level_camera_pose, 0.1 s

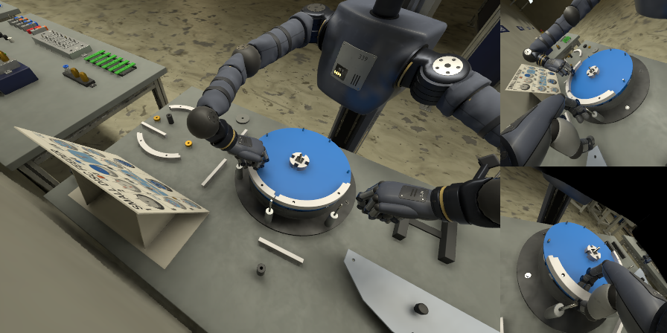R 10 541 415, 5 100 0, 99 -5 12, 16, tips 15 32 124, 24 63 125, 7 63 125, -10 43 56, -22 42 50. L 296 469 225, 0 100 0, 80 0 -60, 32, tips 15 -23 124, 24 -70 125, 6 -70 125, -10 -40 66, -22 -40 59. Base. Camera 641, 1 80 60, 100 -1 0
R502635354505600500599495512016t500500500i500500500m500500500r500500500l500500500 L574617306500600500580500440032t500500500i500500500m500500500r500500500l500500500 B500500500

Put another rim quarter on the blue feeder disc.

R502635354505600500599495512021t500497500i499503500m500503500r500499500l501500500 Lt500499500i500501500m500501499
